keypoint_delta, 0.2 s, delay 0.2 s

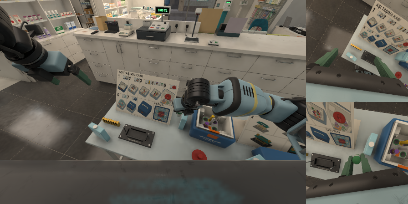R 141 418 327, -3 93 36, 99 -1 12, 23. L -299 222 310, 0 91 42, 100 0 -1, 110. Base. Head 0 47. Camera 620, 0 73 68, 100 0 0

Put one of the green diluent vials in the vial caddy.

R564486563513501504501500497 L500500500
